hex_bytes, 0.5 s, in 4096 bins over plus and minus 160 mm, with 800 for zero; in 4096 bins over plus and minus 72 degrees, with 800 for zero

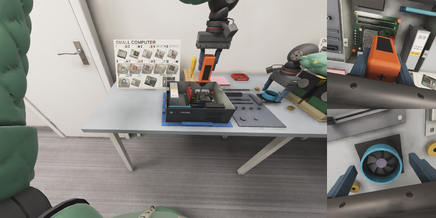R 615 354 522, 0 100 0, 2 0 100, 100. L 179 174 456, 1 100 -1, -99 1 10, 42. Base. Camera 394, 0 67 75, 100 0 0

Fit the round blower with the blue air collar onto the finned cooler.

8047FF8C880080080074079580F4097FC7FD7FFB69800800800
